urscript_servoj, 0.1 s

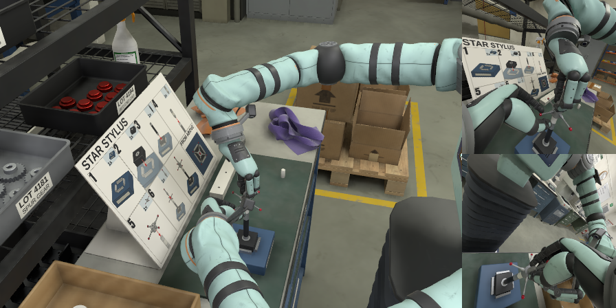R joints 78 30 -64 70 147 -103 -48, 456 -12 1050, 0 -1 -100, -68 73 -1, 5, tips 11 30 104, 20 47 105, 5 47 105. L joints 57 50 -65 94 126 -34 23, 468 23 1031, -40 -72 -57, -87 49 0, 7, tips 12 -25 105, 13 -53 106, 5 -37 62. Torso joints 340. Base. Camera 284 649 1649, 24 -77 -59, -96 -28 -2
servoj([1.3615, 0.5158, -1.1241, 1.2239, 2.5636, -1.7913, -0.8352]) # right
rq_move(240) # right
set_thumb([0.011, 0.030, 0.104]) # right
set_index([0.020, 0.047, 0.105]) # right
set_middle([0.005, 0.047, 0.105]) # right
servoj([0.9956, 0.8754, -1.1278, 1.6468, 2.2017, -0.5858, 0.3936]) # left
rq_move(232) # left
set_thumb([0.012, -0.025, 0.105]) # left
set_index([0.013, -0.053, 0.106]) # left
set_middle([0.005, -0.037, 0.062]) # left
set_torso([0.340])
set_base([0.000, 0.000, 0.0000])

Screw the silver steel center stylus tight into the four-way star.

servoj([1.3131, 0.6736, -1.1473, 1.4969, 2.2785, -1.3597, -0.4975]) # right
rq_move(255) # right
set_thumb([0.014, 0.041, 0.101]) # right
set_index([0.019, 0.041, 0.104]) # right
set_middle([0.005, 0.044, 0.104]) # right
servoj([0.9942, 0.8759, -1.1273, 1.6474, 2.2019, -0.5857, 0.3924]) # left
set_index([0.013, -0.053, 0.105]) # left
set_base([0.000, 0.000, -0.0002])
